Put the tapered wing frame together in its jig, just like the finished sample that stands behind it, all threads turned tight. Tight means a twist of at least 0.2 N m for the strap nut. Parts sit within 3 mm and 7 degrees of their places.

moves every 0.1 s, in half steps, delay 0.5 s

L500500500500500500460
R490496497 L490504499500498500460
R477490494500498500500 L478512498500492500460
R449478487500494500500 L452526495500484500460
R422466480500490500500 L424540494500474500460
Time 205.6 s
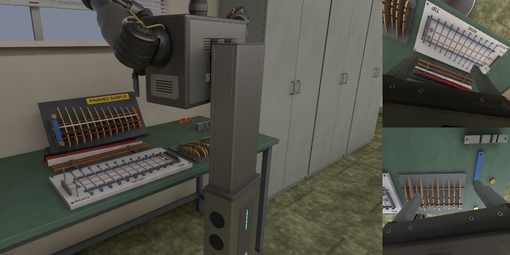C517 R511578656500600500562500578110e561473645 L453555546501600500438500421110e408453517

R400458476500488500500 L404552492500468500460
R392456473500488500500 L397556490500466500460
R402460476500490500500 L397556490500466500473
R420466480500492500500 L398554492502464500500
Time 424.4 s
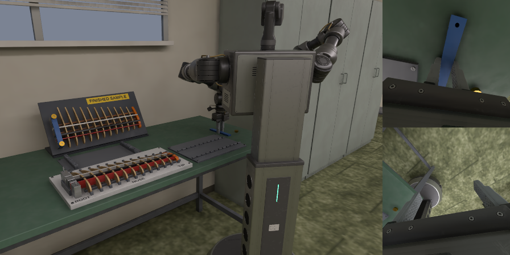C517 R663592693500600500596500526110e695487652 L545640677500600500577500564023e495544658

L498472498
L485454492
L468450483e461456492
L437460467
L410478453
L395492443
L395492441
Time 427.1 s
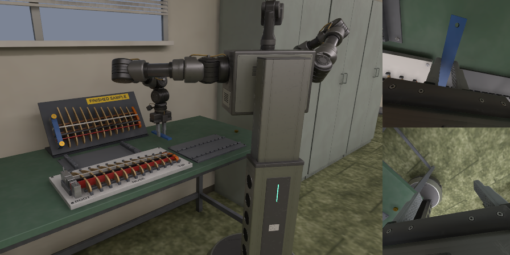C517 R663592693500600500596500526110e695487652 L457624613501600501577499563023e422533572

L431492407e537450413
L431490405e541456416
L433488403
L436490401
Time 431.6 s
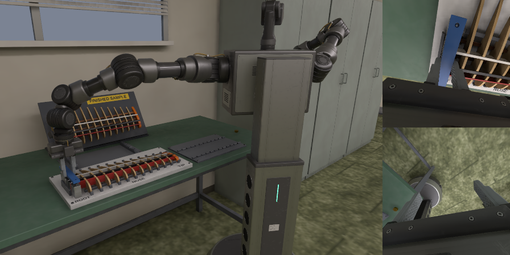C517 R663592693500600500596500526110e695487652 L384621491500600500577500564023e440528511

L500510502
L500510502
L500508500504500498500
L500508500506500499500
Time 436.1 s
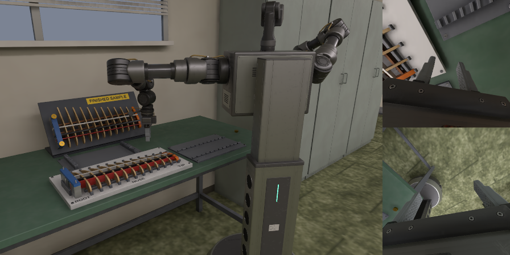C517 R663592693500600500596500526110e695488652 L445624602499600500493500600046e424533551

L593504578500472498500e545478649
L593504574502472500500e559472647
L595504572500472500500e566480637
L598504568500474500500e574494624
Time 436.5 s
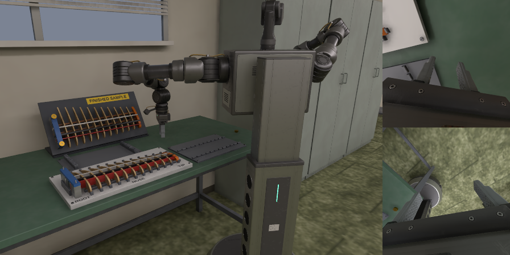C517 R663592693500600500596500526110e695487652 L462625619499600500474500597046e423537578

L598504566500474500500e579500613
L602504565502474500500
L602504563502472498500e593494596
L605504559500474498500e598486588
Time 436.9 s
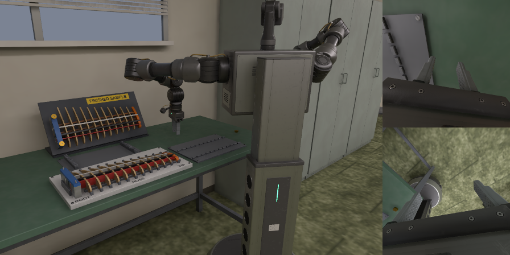C517 R663592693500600500596500526110e695487652 L480627634500600500456500590046e432534608

L605504559500474500500e602490581
L605504555500474500500e602502569
L607504555502474500500
L607504551502476498500
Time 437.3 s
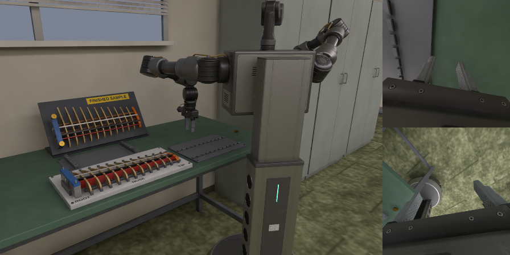C517 R663592693500600500596500526110e695487652 L500628648499600500441500581046e448534632

L608506549500476498500
L608504545500476500500
L610504545502474500500
L610504541502476500500e612510525
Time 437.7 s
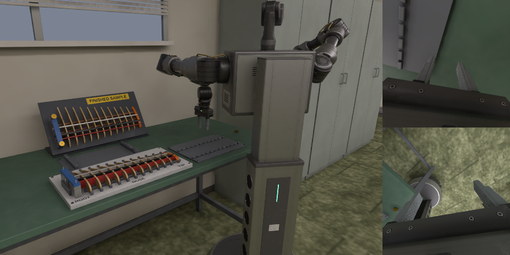C517 R663592693500600500596500526110e695487652 L521629659499600500427500568046e468532648

L609504539500476498500e611508519
L595504534500480500500
L578502526502484500500
L553502517502488500500
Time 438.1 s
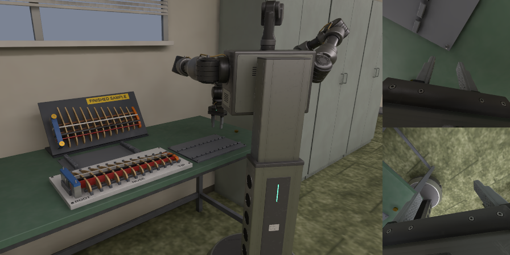C517 R663592693500600500596500526110e695487652 L542630669500600499416500555046e489535657

L533500511
L514500505500496498500
hold
L500500500
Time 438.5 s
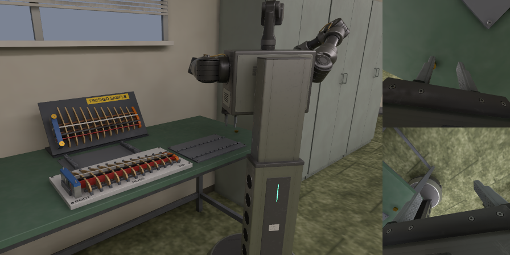C517 R663592693500600500596500526110e695487652 L564630677499600499408500540046e511537661

hold
hold
L500512500
L500526500
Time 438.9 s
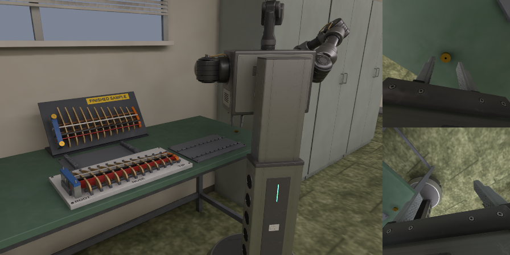C517 R663592693500600500596500526110e695487652 L572631680500600500406500535046e520539661

L500536500
L500538502
L500534500
L500524500
L500512500
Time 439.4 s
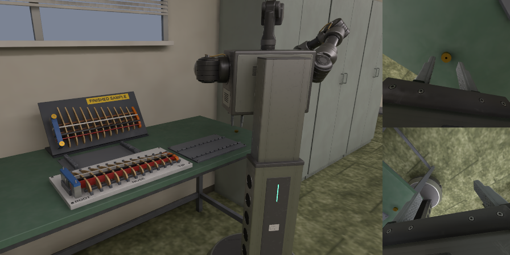C517 R663592693500600500596500526110e695487652 L572631680500600500406500534046e520539661

hold
hold
L500500498502500500460
L500500500500500500460
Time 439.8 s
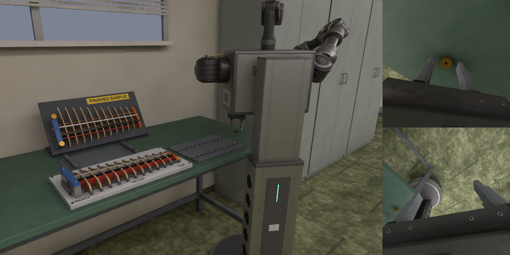C517 R663592693500600500596500526110e695487652 L572639680500600500406500534046e521544661

L500500500500500500460
L500500500500500500471
hold
hold
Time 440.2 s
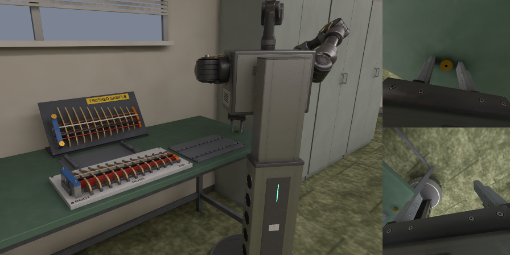C517 R663592693500600500596500526110e695487652 L572640680500600500406500534046e521545660

hold
hold
L500486500
L494472499
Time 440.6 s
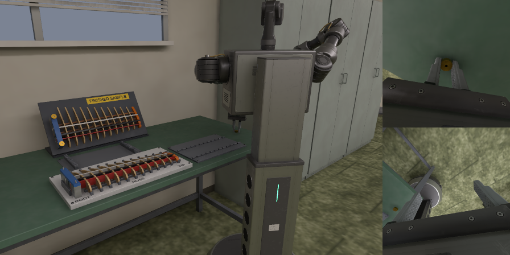C517 R663592693500600500596500526110e695487652 L572640680500600500406500535022e521545660

L473466493500494500500e469472505
L444470482500486500500
L412476473500482500500
L393484467500480500500
L383488462498482500500
L383488460498486500500e382484474
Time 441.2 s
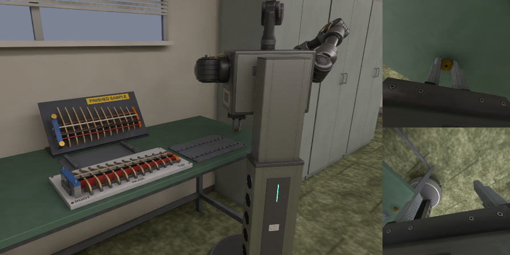C517 R663592693500600500596500526110e695487652 L571637680500600500406500534022e520544661

L388488458500492500500
L388490454500494502500
L390492451498494502500
L389492449498490500500
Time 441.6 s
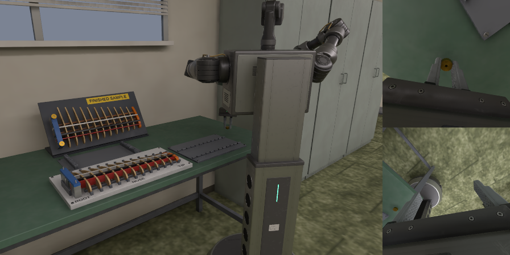C517 R663592693500600500596500526110e695487652 L554633675500600501403500522022e504541660

L389492447500486500500
L391494445500482500500e399488429
L393492443500480502500e409476428
L395492441500478500500e412466421
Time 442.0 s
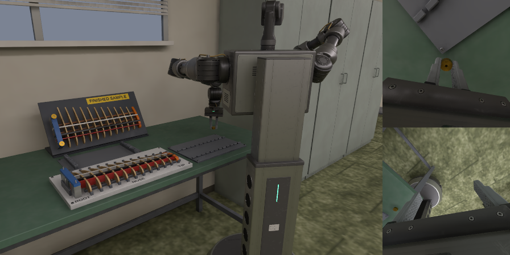C517 R663592693500600500596500526110e695487652 L531631666500600501401500516022e480538654

L398492437498476500500e416472413
L398492433498474500500
L401492430500472500500
L403492428500468502500
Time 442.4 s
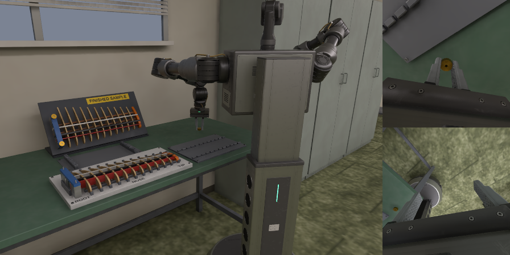C517 R663592693500600500596500526110e695487652 L509629656500600500400500506022e459537641

L405490426500466502500
L407492424500464500500
L409492422500460500500
L414492421498460500500
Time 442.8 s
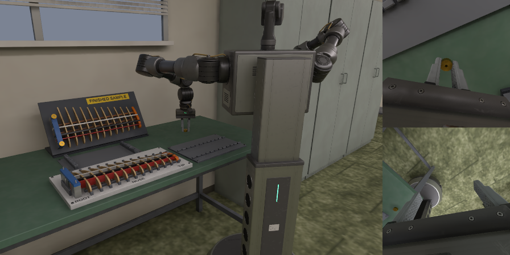C517 R663592693500600500596500526110e695487652 L489628643500600500401500489022e441532624

L418492419498458502500
L422492420500458502500
L428492420500458502500
L430492419500458500500
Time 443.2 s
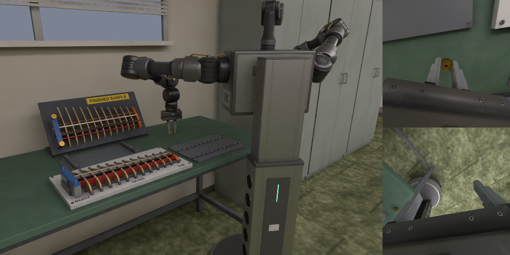C517 R663592693500600500596500526110e695487652 L470626628500600501406500465022e428532598

L434492419500458500500
L434494415500458500500e522500384
L436494413500458500500e527484392
Re500498500 L437492407498460500500e532464403
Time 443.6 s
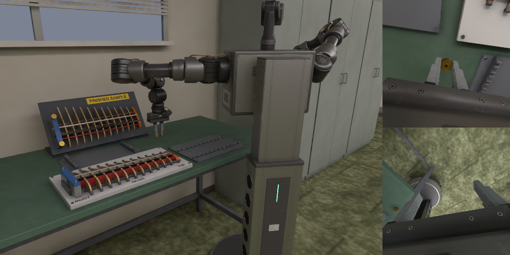C517 R663592693500600500596500526110e695487652 L453624612500600500420500440022e422533570

L439490407500460502500e535450411
L438490401500458502500
L440490397500458502500
L444492396500460500500
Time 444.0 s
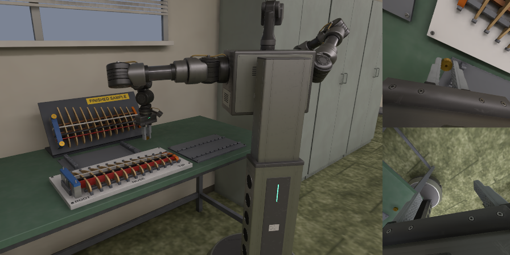C517 R663592693500600500596500526110e695487652 L440623596501600500441500419022e425535544

L446492394500462500500
L449492390500462500500e549488433
L451492388500464500500e546492442
L455492389500466500500e543492448
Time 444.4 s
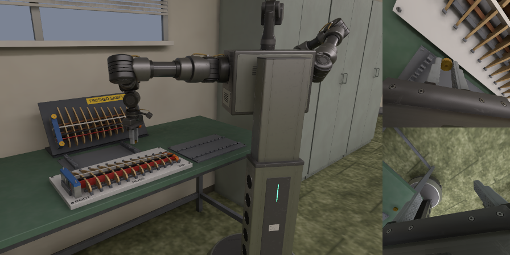C517 R663592693500600500596500526110e695487652 L427621577500600500466500406022e432527525

L457490387498468502500e538492458
L459492387498470502500e536488463
L463492386500470500500e531490471
L465492386500470500500e529494473
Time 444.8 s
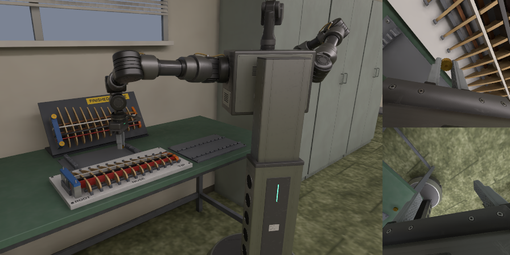C517 R663592693500600500596500526110e695487652 L416620555500600500492500400022e441523510

L468490384500468502500
L470492384498466502500
L474492383498462500500
L475492385498460500500
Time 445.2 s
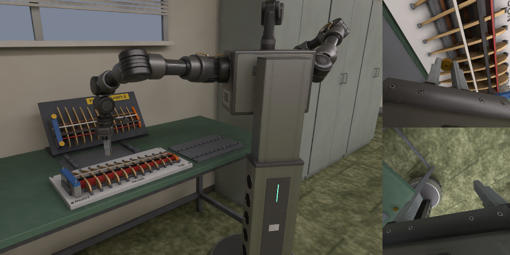C517 R663592693500600500596500526110e695487652 L408618533500600500514500401022e450521501

L477492385500462500500
L479494387500468500500
L482498398498474502500
L486506418498480502500
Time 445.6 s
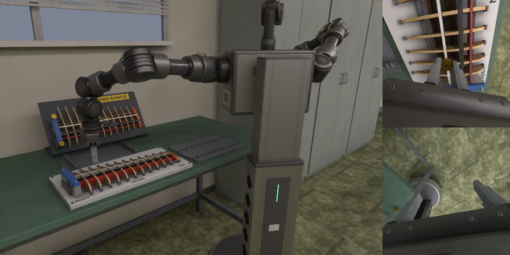C517 R663592693500600500596500526110e695487652 L401617510500600500536500407022e454521496

L493514449498488500500
L496518478
L499514494
hold
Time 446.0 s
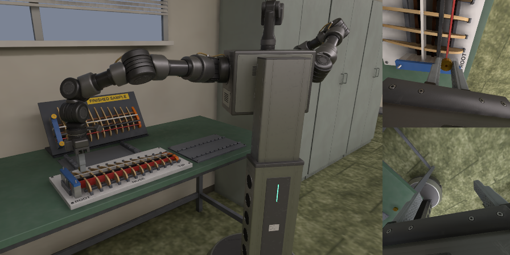C517 R663592693500600500596500526110e695487652 L397615487501600501558500418022e453522497

hold
hold
hold
L498502500
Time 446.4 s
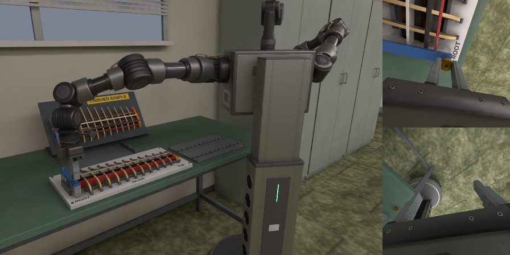C517 R663592693500600500596500526110e695487652 L395618478501600500564499423022e450527500

L498506500
L500512500
L500514500
L500514500
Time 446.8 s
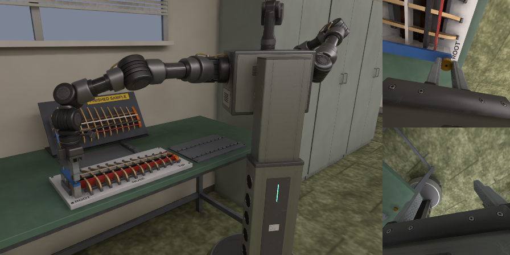C517 R663592693500600500596500526110e695487652 L395618477501600500563499423022e449527500

hold
L500504500500500502500
hold
hold
